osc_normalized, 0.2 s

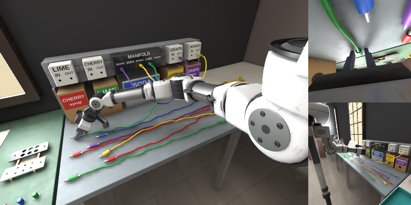R 801 398 16, 16 62 -77, -97 26 1, 29. Base. Camera 184 253 499, 77 -34 -54, -43 -90 -5

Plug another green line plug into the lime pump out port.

[0.002, -0.002, -0.007, 0.000, 0.000, 0.000, 1.00, 0.000, 0.000, 0.000]
